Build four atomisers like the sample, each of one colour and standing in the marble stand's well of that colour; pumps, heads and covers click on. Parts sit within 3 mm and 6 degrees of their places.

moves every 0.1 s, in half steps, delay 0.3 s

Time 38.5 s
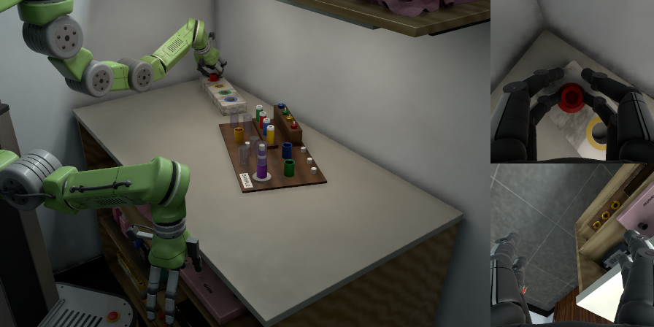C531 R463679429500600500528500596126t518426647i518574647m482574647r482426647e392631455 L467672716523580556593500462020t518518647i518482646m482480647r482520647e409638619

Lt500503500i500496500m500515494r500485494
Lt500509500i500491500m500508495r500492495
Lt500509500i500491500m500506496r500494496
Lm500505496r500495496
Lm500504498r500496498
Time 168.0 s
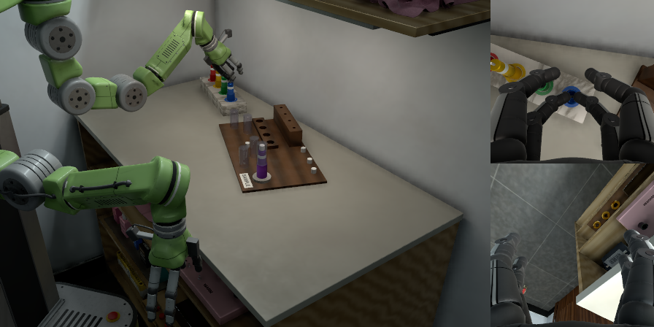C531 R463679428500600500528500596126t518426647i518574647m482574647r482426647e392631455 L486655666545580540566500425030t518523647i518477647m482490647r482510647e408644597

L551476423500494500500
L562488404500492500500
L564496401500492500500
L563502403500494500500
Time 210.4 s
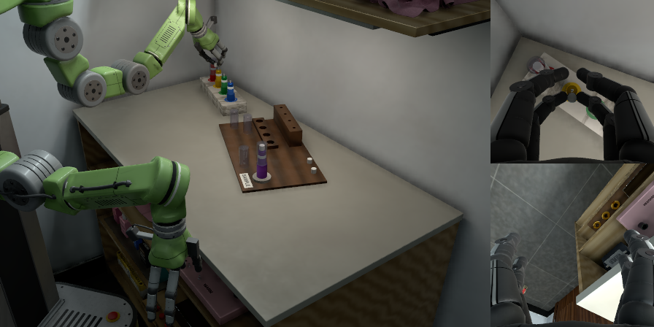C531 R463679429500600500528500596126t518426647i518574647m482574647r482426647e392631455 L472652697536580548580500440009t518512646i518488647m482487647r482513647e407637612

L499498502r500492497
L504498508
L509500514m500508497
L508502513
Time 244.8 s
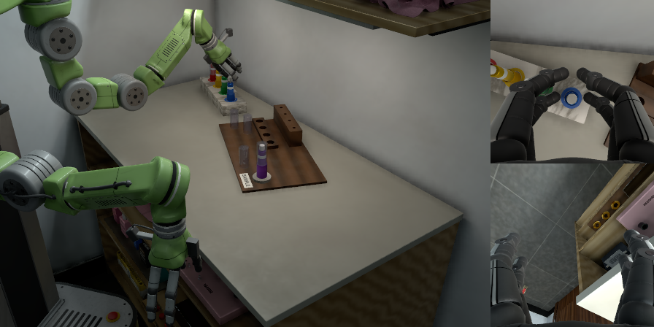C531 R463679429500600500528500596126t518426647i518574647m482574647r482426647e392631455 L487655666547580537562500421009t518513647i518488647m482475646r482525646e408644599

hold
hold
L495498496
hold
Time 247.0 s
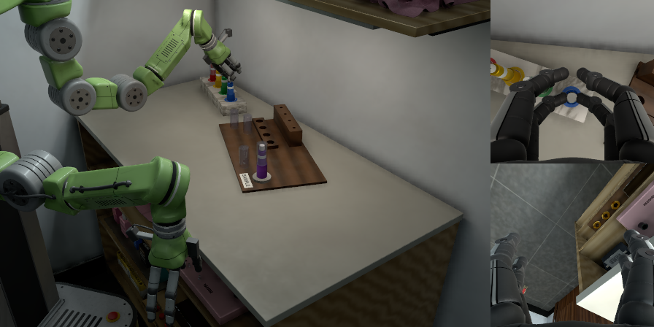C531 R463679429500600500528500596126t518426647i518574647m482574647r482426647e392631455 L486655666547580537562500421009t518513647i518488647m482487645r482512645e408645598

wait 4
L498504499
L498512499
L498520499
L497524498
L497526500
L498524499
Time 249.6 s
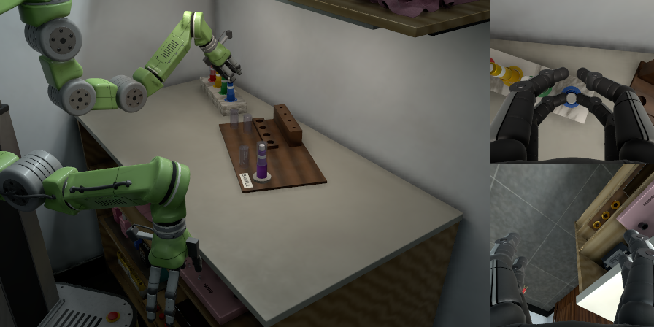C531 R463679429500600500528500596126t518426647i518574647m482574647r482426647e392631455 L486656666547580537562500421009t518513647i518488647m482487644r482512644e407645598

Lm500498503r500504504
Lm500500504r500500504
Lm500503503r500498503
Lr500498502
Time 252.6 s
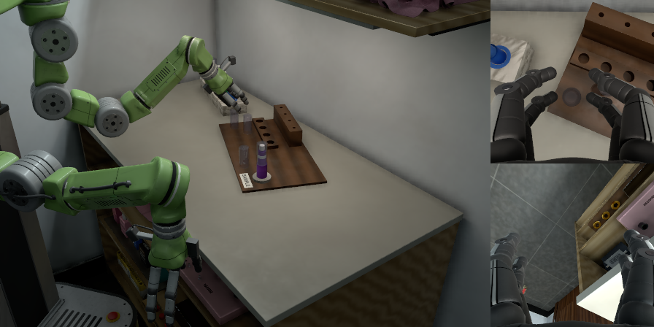C531 R463679428500600500528500596126t518426647i518574647m482574647r482426647e392631455 L490666626551580532554500416040t518528647i518472647m482472646r482528646e398656578

hold
hold
L498498499
Lt500496500i500503500m500502500r500497500
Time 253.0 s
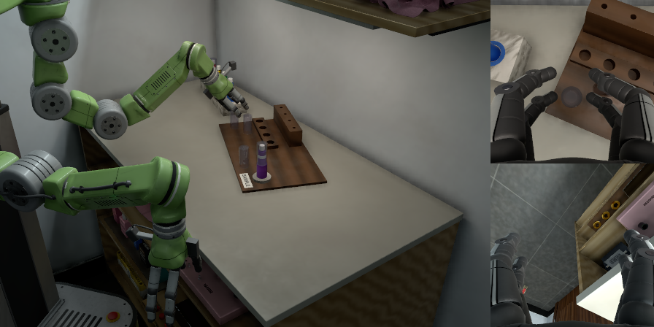C531 R463679428500600500528500596126t518426647i518574647m482574647r482426647e392631455 L490669626550580533554500416040t518528647i518472647m482472646r482528646e397657578

Lt500494500i500505500m500505500r500495500
Li500505500
Lt500494500i500505500m500505500r500495500
Li500505500m500505500r500495500
Li500504500m500505500r500495500
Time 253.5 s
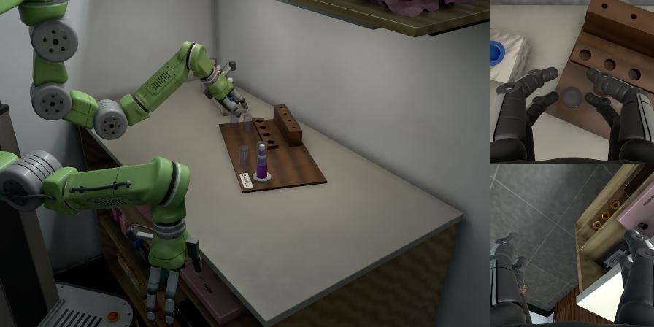C531 R463679428500600500528500596126t518426647i518574647m482574647r482426647e392631455 L490669626550580533554500416032t518524647i518475647m482475646r482525646e397657578

Lt500497499i500505499m500504499r500496499
Lt500494498i500509497m500509497r500491497
L497494500t500500499i500501500m500503500r500497500
L497476500t500502501i500498501m500503500
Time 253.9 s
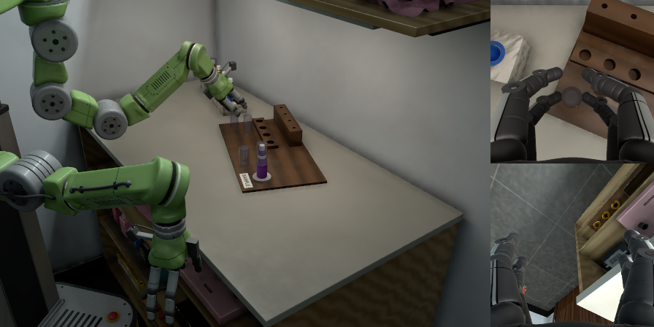C531 R463679428500600500528500596126t518426647i518574647m482574647r482426647e392631455 L490669626550580533554500416022t518519647i518480647m482479647r482521647e397657578

L498454499t500503501r500497500
L498426499m500504500
L497406500m500505499r500495499
L496396509
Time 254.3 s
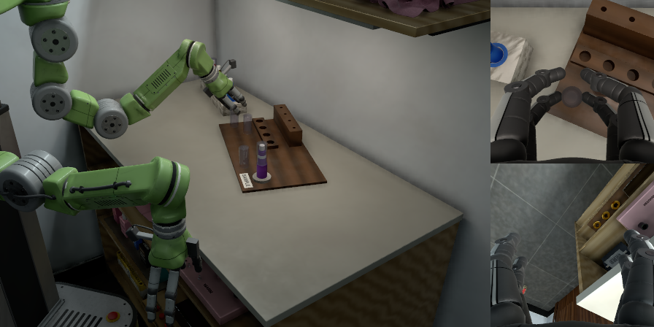C531 R463679428500600500528500596126t518426647i518574647m482574647r482426647e392631455 L490667626550580533554500416019t518518646i518483646m482479647r482521647e397656578

L492406521m500505499r500494499
L482432551500498500500m500506498
L473458582500494500500r500494498
L468474598500492500500m500507498r500494498
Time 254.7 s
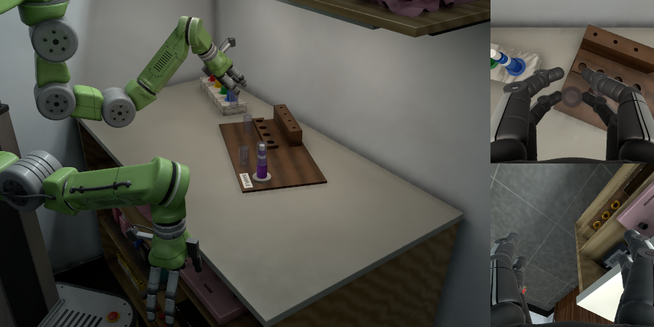C531 R463679428500600500528500596126t518426647i518574647m482574647r482426647e392631455 L490646628551580533554500416020t518518646i518482647m482479647r482521647e405646582

L469480601500494500500r500493498
L469484601500494500500m500507498r500493497
L467484600500494500500r500492497
L467486600500492500500m500508498
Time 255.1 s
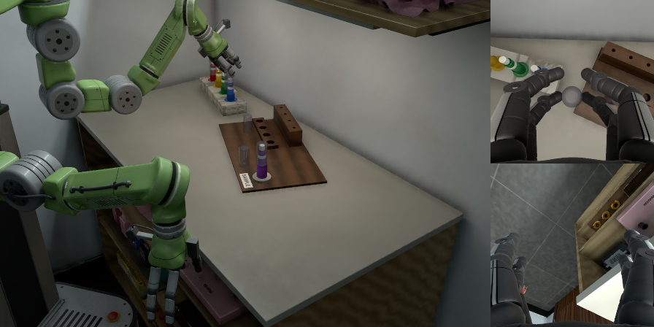C531 R463679428500600500528500596126t518426647i518574647m482574647r482426647e392631455 L485640643549580534557500418020t518518646i518482647m482480647r482521647e406642589

L467488600501492498500
L467492600501494498500m500508497
L467492600501494498500m500509497r500491497
L467494600503494500500
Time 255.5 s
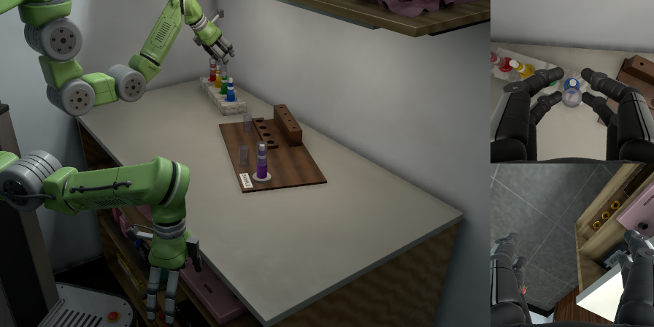C531 R463679429500600500528500596126t518426647i518574647m482574647r482426647e392631455 L479637664547580536560500420020t518518646i518482647m482480647r482520647e407637599

L468498595503492500500m500509497
L474506577
L481510553501496498500m500510497r500490497
L488508526
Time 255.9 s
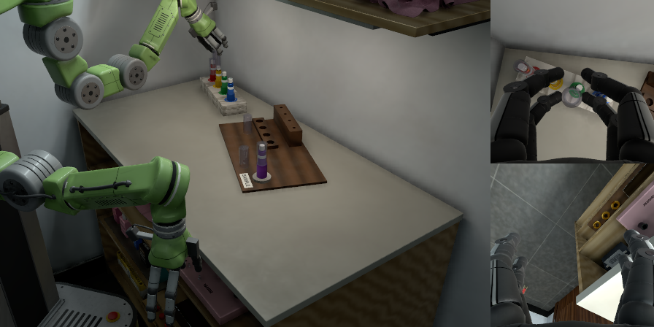C531 R463679429500600500528500596126t518426647i518574647m482574647r482426647e392631455 L473637685546580538564500423020t518518646i518482647m482480647r482520647e407633611

hold
Lm500511497r500489497
hold
Lm500511496
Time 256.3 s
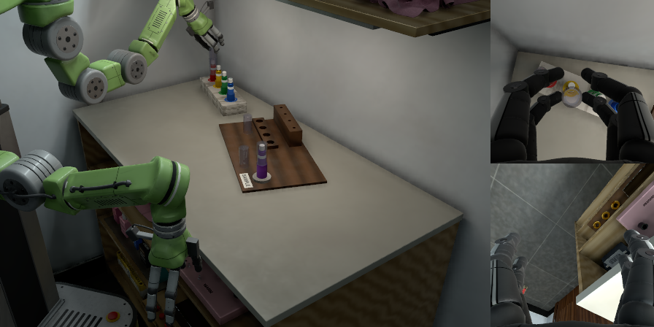C531 R463679429500600500528500596126t518426647i518574647m482574647r482426647e392631455 L470639695546580539565500424020t518518646i518482647m482480647r482520647e405631617

L500498500
L513498512m500512496r500488496
L525500523
L523502519
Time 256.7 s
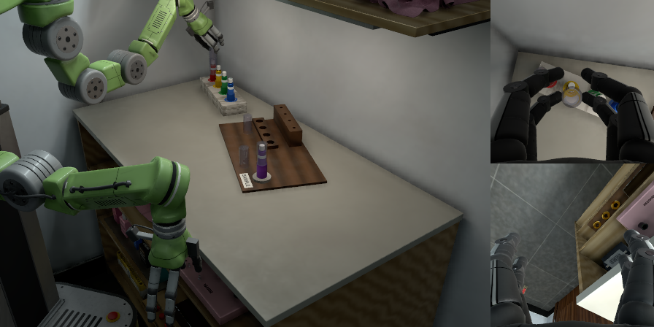C531 R463679429500600500528500596126t518426647i518574647m482574647r482426647e392631455 L470639695546580539566500424020t518518646i518482647m482480647r482520647e405631617

L511506508r500487496
L502510501m500512496
L498516499
L497532498r500486495
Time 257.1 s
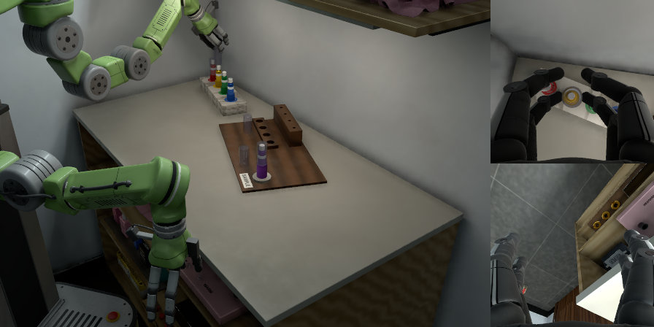C531 R464679429500600500528500596126t518426647i518574647m482574647r482426647e392631455 L474640699545580539566500424020t518518646i518482647m482480647r482520647e408628619

L497546498m500513496
L496556499
L497552500r500486495
L498538499
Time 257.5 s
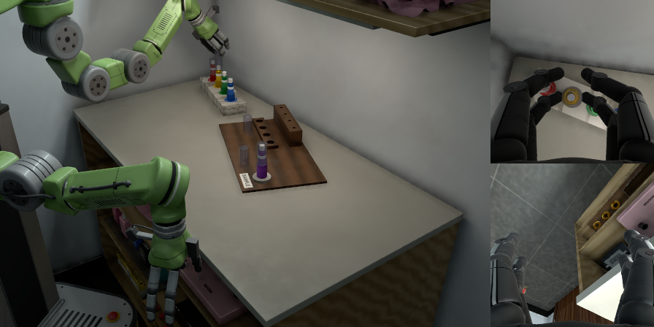C531 R463679428500600500528500596126t518426647i518574647m482574647r482426647e392631455 L474645699546580539565500424020t518518646i518482647m482480647r482520647e408631619

L497520498r500485495
L497508498m500514495
hold
hold
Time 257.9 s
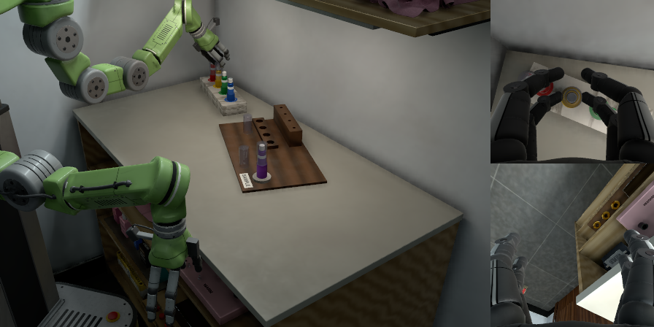C531 R463679429500600500528500596126t518426647i518574647m482574647r482426647e392631455 L474655699546580539566500424020t518518646i518482647m482480647r482520647e406637616

Lm500515495r500484495
Lt500506500i500494500m500509496r500491496
Lt500510500i500490500m500504496r500496496
Lm500502496r500497496
Lm500501497r500498497
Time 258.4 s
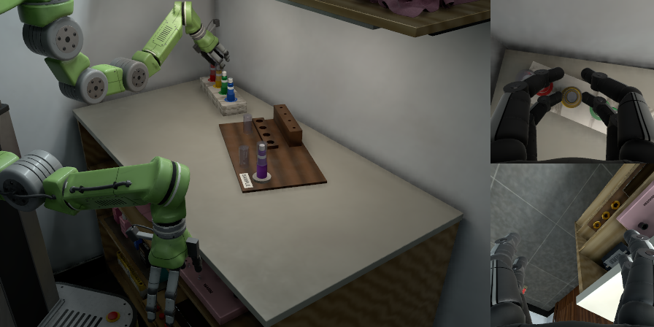C531 R463679429500600500528500596126t518426647i518574647m482574647r482426647e392631455 L474655699546580539566500424021t518518646i518482647m482480647r482520647e406637616

Lm500500499r500499499
Lm500499500r500501500
Lm500498501r500502501
Lm500497501r500503501
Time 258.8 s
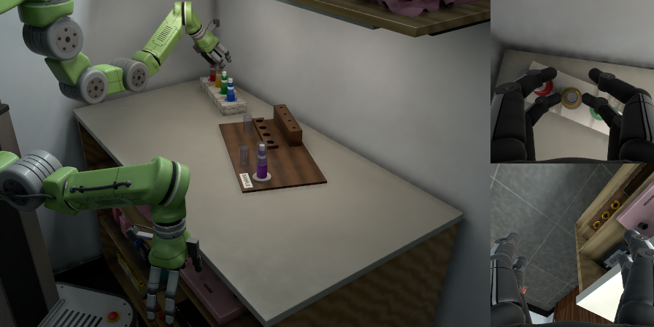C531 R463679429500600500528500596126t518426647i518574647m482574647r482426647e392631455 L474655699546580539566500424040t518528646i518472647m482478644r482521644e406637616

Lm500496502r500505502
Lm500496502r500505502
Lm500497501r500504501
L497486498
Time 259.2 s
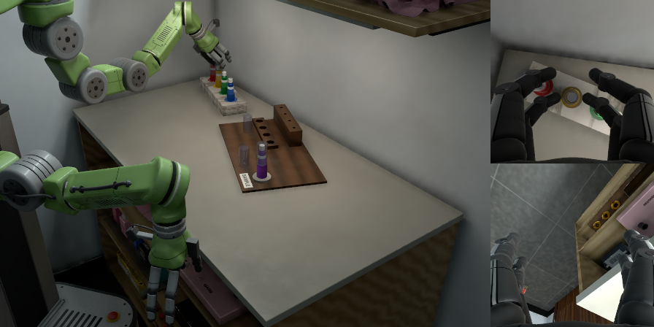C531 R463679429500600500528500596126t518426647i518574647m482574647r482426647e392631455 L474655699546580539566500424040t518528646i518472647m482476645r482523645e406637616

L497464498
L497458498m500499500
L497474498
hold
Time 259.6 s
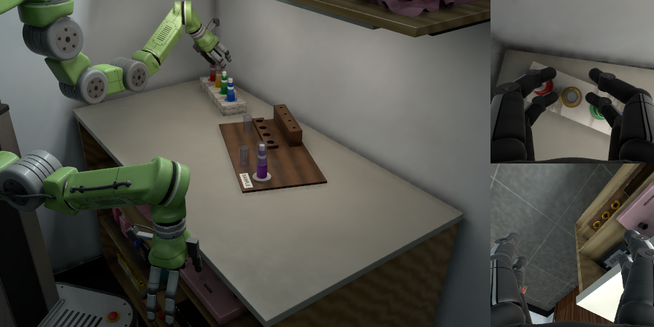C531 R463679429500600500528500596126t518426647i518574647m482574647r482426647e392631455 L474654699546580539566500424040t518528646i518472647m482473646r482527646e406637616

hold
Lm500510500r500490500
Lm500512501r500488501
Lm500513501r500487501
Lm500512500r500489500
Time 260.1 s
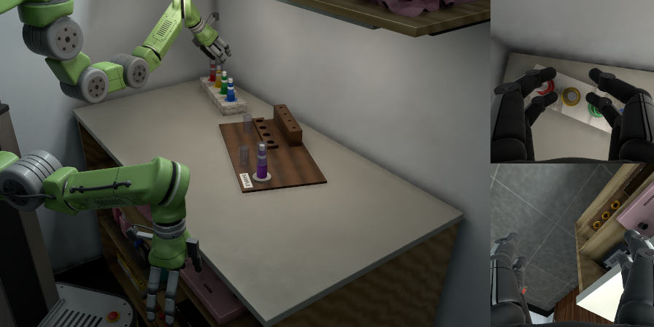C531 R463679429500600500528500596126t518426647i518574647m482574647r482426647e392631455 L474649699546580539566500424040t518528646i518472647m482472646r482527646e407634617

hold
Lm500505499
hold
Lr500499500
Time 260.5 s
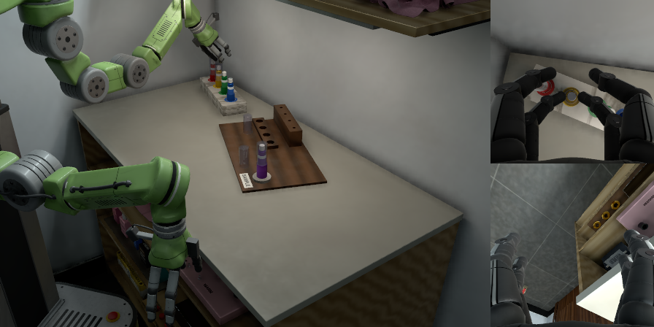C531 R463679429500600500528500596126t518426647i518574647m482574647r482426647e392631455 L474649699546580539566500424040t518528646i518472647m482487647r482513647e407634617

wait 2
L498506499
L498516499
L497524498
L497530498
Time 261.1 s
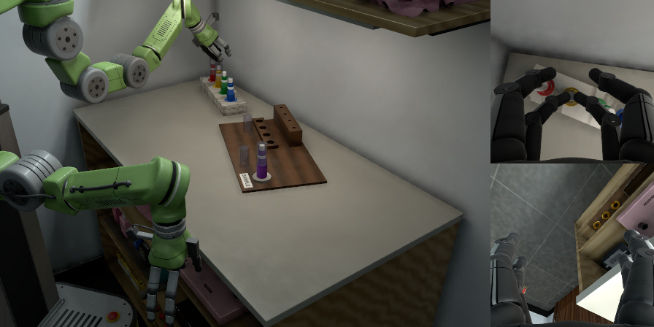C531 R463679429500600500528500596126t518426647i518574647m482574647r482426647e392631455 L474650699546580539566500424040t518528646i518472647m482490646r482510647e407634617

L497540498
L498546499m500500501
L499546502
L500540503m500501502r500500502
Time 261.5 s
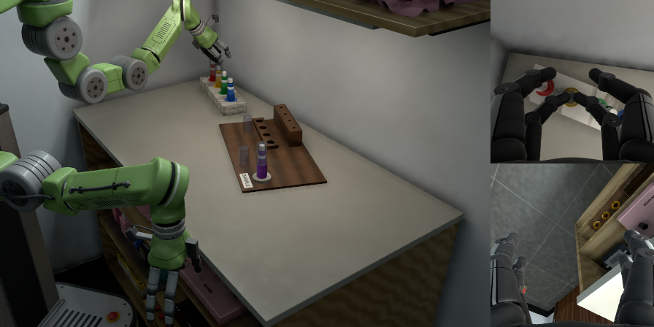C531 R463679428500600500528500596126t518426647i518574647m482574647r482426647e392631455 L474651698546579541565500424040t518528646i518472647m482490646r482510646e406636616

L500514503m500501503r500501503
L500488503
L500484503m500499500r500500499
L499486502m500498498
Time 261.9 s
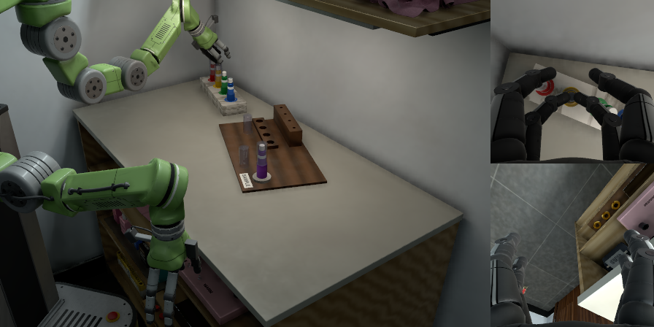C531 R463679428500600500528500596126t518426647i518574647m482574647r482426647e393631455 L474651698546579540565500424040t518528646i518472647m482491647r482510647e406636616

Lm500499498
hold
hold
Lr500500501
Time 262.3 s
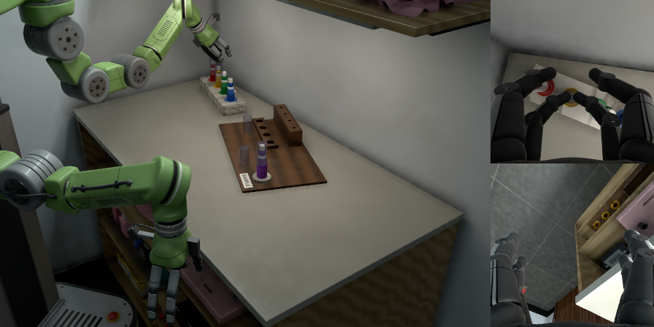C531 R464679429500600500528500596126t518426647i518574647m482574647r482426647e393631455 L474650699545580539566500424040t518528646i518472647m482490647r482509646e407634617

hold
hold
L498498499
hold
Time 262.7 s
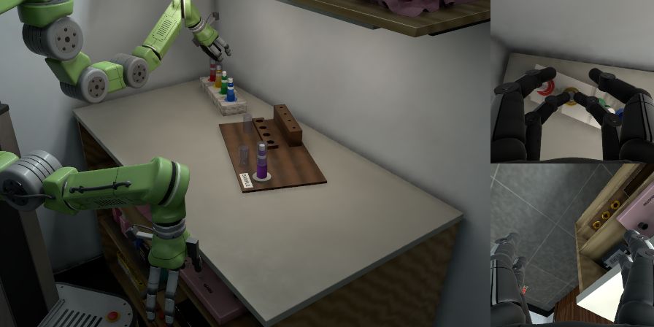C531 R463679429500600500528500596126t518426647i518574647m482574647r482426647e392631455 L474649699546580539566500424040t518528646i518472647m482490646r482510647e407634617

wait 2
L502486484m500482500r500518500
L507474466
L518476434501500498500
L527488408502500497500
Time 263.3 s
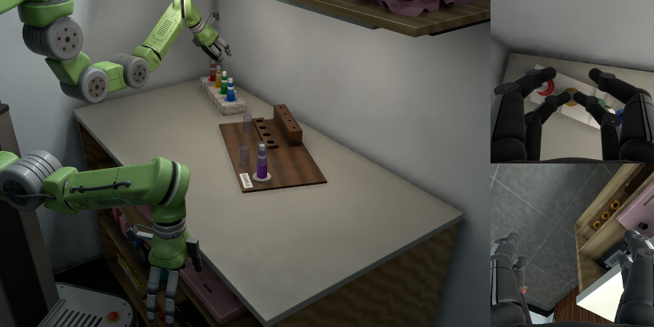C531 R463679429500600500528500596126t518426647i518574647m482574647r482426647e392631455 L474649699546580539566500424040t518528646i518472647m482490646r482510647e407634617

L532500392
L533504390502498497500
L532510392
L532514395502500497500
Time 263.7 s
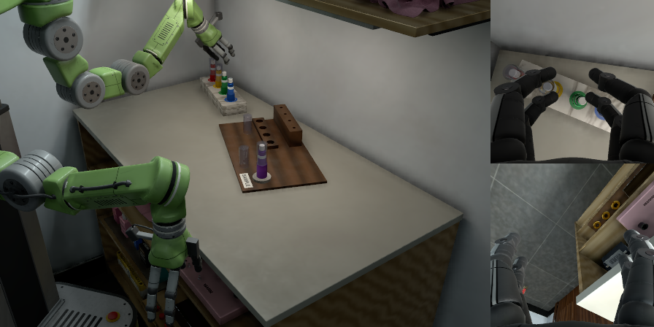C531 R463679429500600500528500596126t518426647i518574647m482574647r482426647e392631455 L479646684547579540566500424040t518528646i518472647m482473646r482527647e408637611

L532516395
L533516393501500498500
L532518392502500497500
L530520394
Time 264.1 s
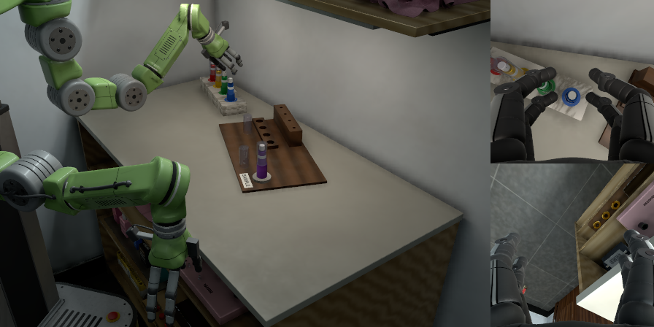C531 R463679429500600500528500596126t518426647i518574647m482574647r482426647e392631455 L487649660548577542566500425040t518528646i518472647m482472646r482528647e407645594

L532524395502500497500
L531526396
L531530396502500497500
L529534402
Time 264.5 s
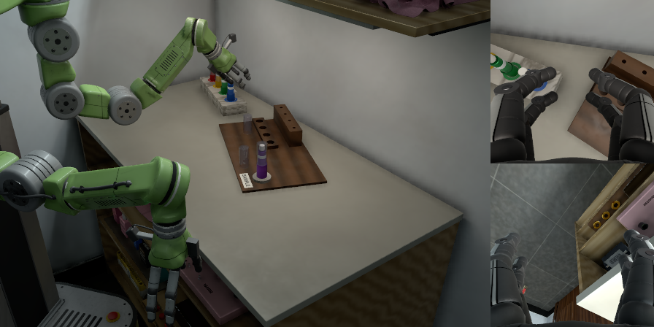C531 R463679428500600500528500596126t518426647i518574647m482574647r482426647e392631455 L494653638549575544566500425040t518528646i518472647m482472646r482528647e406650583

L522536425
L515534449
L506522475501502498500
hold
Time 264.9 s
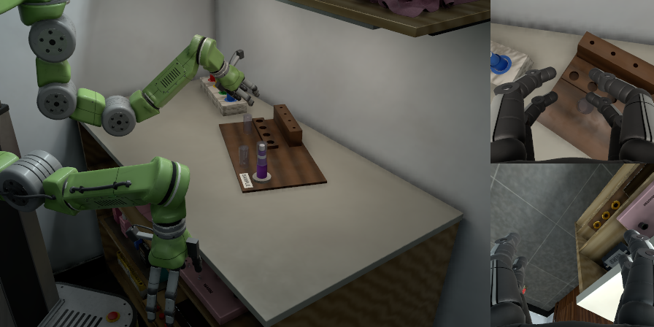C531 R463679428500600500528500596126t518426647i518574647m482574647r482426647e392631455 L499659620550574545567500425040t518528646i518472647m482472646r482528647e405653576

hold
L497498500498500499500
hold
hold
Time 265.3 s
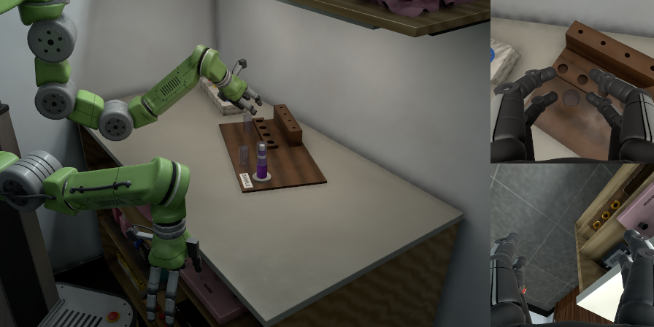C531 R463679428500600500528500596126t518426647i518574647m482574647r482426647e392631455 L501663616551573545566501425040t518528646i518472647m482472646r482528647e403655574

L499508502
L499516502
L499522502
L497522500
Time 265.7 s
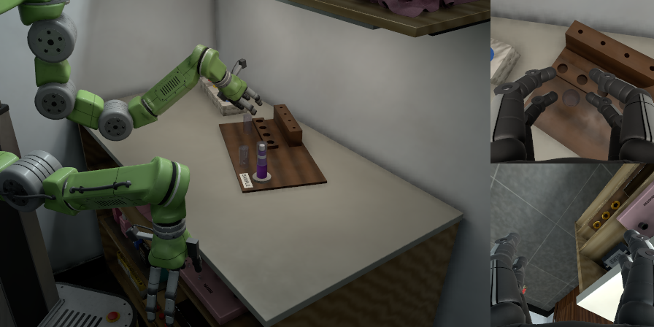C531 R463679428500600500528500596126t518426647i518574647m482574647r482426647e392631455 L501663616551573545566500425040t518528646i518472647m482472646r482528647e403655574

L497520500
L497516500
L498508499
hold
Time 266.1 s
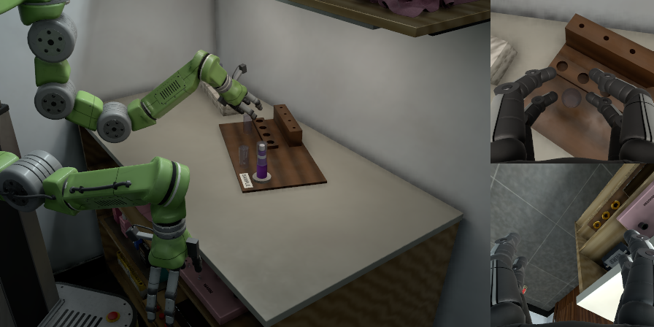C531 R463679428500600500528500596126t518426647i518574647m482574647r482426647e392631455 L501668616551573545566500425040t518528646i518472647m482472646r482528647e402657573

hold
L497498500
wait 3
L497498500
hold
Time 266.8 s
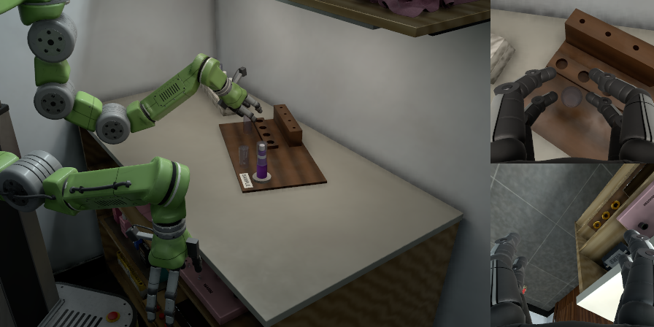C531 R463679428500600500528500596126t518426647i518574647m482574647r482426647e392631455 L501669616551573545566500425040t518528646i518472647m482472646r482528647e401658573

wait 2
Lt500495500i500505500m500505500r500494500
Lt500490500
Lt500495500i500505500r500494500
Lt500495500i500505500m500504500r500495500
Li500505500m500504500
Lt500499500i500501500m500501500r500498499
